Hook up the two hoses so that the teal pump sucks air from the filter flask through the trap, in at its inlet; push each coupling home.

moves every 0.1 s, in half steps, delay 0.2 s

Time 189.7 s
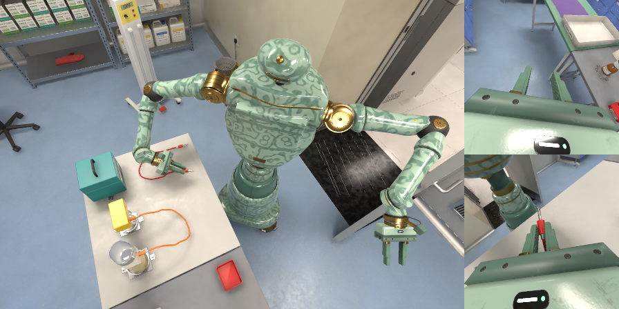C557 R456775399586546478475500403014e425704465 L644720284500557418400500500041e685667385

R491482472494538488500
R489482472494538490500
R487482472494540490500
R485484472494540492500
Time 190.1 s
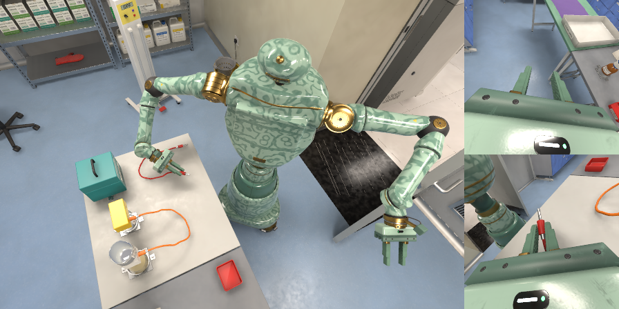C557 R454772394582538457453500412014e426702470 L644720284500557418400500500041e685667385

R485484472494538492500
R485486472494538494500
R483486472494540496500
R481488472496540496500
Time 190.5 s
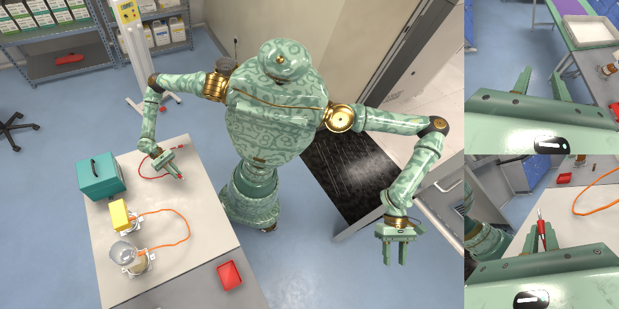C557 R451768388568532434430500428014e430703477 L644720284500557418400500500041e685667385

R481488474496540498500
R479490474498540498500
R479490474498542500500
R479492474500540500500
